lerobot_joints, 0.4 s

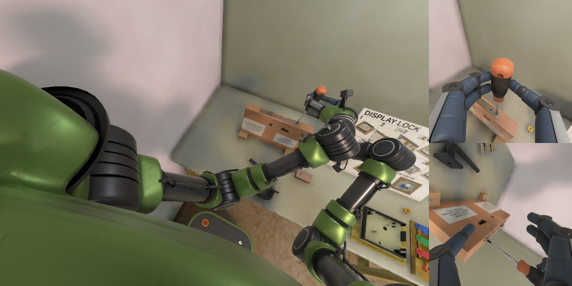R joints 12 13 111 32 -104 -104, 547 -139 232, 6 91 -41, -47 39 79, 90, tips 0 -54 145, 12 53 147, -12 53 146. L joints -47 27 102 -40 -65 134, 631 -93 366, 80 50 -35, 53 -85 -2, 25, tips 0 21 144, 12 -21 146, -12 -21 146. Torso joints 637. Base. Camera 92 27 825, 43 22 -88, 46 -89 0
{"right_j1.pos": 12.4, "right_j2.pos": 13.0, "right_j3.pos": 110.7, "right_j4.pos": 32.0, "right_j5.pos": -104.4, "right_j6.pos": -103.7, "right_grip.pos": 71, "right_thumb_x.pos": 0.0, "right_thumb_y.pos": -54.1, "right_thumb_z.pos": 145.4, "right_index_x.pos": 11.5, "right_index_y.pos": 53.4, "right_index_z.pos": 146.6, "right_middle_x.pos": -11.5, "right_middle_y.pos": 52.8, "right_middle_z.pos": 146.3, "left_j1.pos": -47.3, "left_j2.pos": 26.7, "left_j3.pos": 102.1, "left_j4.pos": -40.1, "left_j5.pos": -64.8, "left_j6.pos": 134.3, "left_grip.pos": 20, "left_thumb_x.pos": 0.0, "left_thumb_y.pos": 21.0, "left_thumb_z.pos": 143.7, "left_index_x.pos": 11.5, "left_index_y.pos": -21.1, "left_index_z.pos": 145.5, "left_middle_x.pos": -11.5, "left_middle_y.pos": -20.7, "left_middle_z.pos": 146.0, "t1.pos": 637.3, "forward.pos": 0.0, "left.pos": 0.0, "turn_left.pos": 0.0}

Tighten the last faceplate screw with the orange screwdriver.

{"right_j1.pos": 12.4, "right_j2.pos": 13.3, "right_j3.pos": 110.2, "right_j4.pos": 32.0, "right_j5.pos": -104.3, "right_j6.pos": -103.8, "right_grip.pos": 71, "right_thumb_x.pos": 0.0, "right_thumb_y.pos": -54.6, "right_thumb_z.pos": 145.5, "right_index_x.pos": 11.5, "right_index_y.pos": 53.0, "right_index_z.pos": 146.6, "right_middle_x.pos": -11.5, "right_middle_y.pos": 52.4, "right_middle_z.pos": 146.3, "left_j1.pos": -31.2, "left_j2.pos": 15.9, "left_j3.pos": 118.7, "left_j4.pos": 18.8, "left_j5.pos": -63.0, "left_j6.pos": 89.0, "left_grip.pos": 8, "left_thumb_x.pos": 0.0, "left_thumb_y.pos": -7.1, "left_thumb_z.pos": 130.3, "left_index_x.pos": 11.5, "left_index_y.pos": 4.3, "left_index_z.pos": 134.5, "left_middle_x.pos": -11.5, "left_middle_y.pos": 2.8, "left_middle_z.pos": 136.6, "t1.pos": 636.9, "forward.pos": 0.0, "left.pos": 0.1, "turn_left.pos": 0.0}
